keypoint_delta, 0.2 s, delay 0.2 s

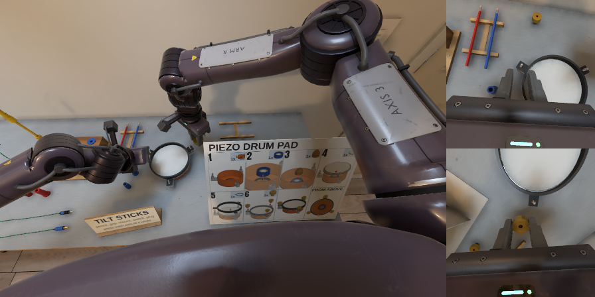R -93 510 359, 1 100 0, -72 1 70, 26. L -277 508 306, -7 77 63, 99 0 11, 24. Base. Camera 1426, 0 85 53, 100 0 0

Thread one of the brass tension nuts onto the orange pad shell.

R468510504497501509501500493 L514523495495502499496502496 B500500500
